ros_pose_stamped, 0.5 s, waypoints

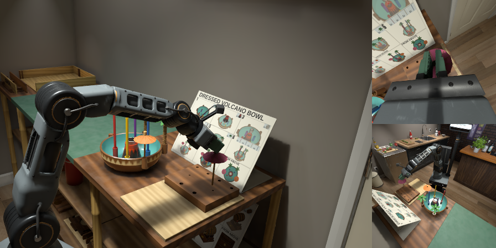R 554 -280 213, 57 -52 -63, -68 -74 0, 11. Base. Camera -345 -635 668, 82 43 -37, 49 -87 6
pose: {position: {x: 0.5538, y: -0.2797, z: 0.2129}, orientation: {x: 0.841, y: -0.328, z: 0.402, w: 0.155}}
gripper: {position: 0.0108}
base: {forward: 0.0000, left: 0.0000, turn_left: 0.000}

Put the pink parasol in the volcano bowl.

pose: {position: {x: 0.5783, y: -0.1329, z: 0.3338}, orientation: {x: 0.858, y: -0.276, z: 0.411, w: 0.134}}
gripper: {position: 0.0069}
base: {forward: 0.0002, left: 0.0000, turn_left: 0.000}
